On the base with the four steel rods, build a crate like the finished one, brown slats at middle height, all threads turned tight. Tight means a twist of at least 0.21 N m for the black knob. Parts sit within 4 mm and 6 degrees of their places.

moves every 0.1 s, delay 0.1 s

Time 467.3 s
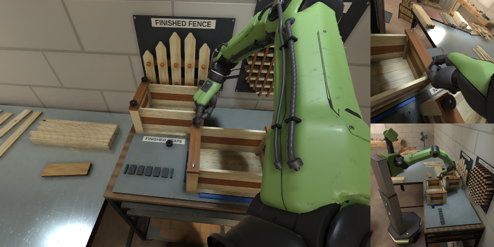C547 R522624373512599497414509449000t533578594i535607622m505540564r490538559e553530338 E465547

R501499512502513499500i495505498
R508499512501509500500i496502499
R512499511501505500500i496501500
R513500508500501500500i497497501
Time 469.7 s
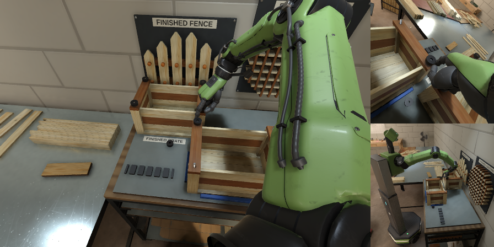C547 R528624379512599498410510457000t533578594i523611621m505540564r490538559e556533337 E465547

R497501488497486501500
R491500488498490500500i504499500
R487501489498494500500i502501500
R485500490500499500500i502507498
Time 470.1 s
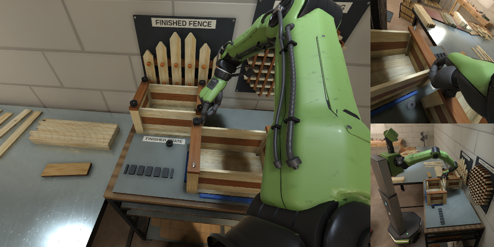C547 R527625375511599496418507443000t533578594i529600624m505540564r490538559e553533339 E465547

R483499493501505499500i500509497
R485498498502510499500i500511496
R488498503503513499500
R495498508503514499500i497505498
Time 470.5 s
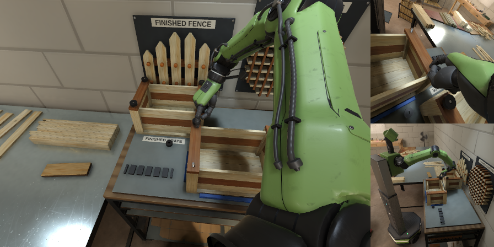C547 R522624373512599497414509449000t533578594i534610621m505540564r490538559e553529338 E465547

R502499511502513500500i495502500
R506499511502510500500i497500501
R507499510501507500500i497497501
R506500509501506500500i499497501
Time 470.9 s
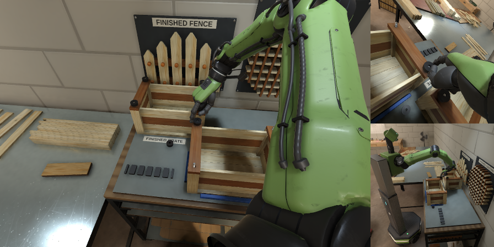C547 R522624377513599498407511465000t533578594i529614620m505540564r490538559e556530337 E465547

R504500507501506500500i500497501
R502500505
hold
hold
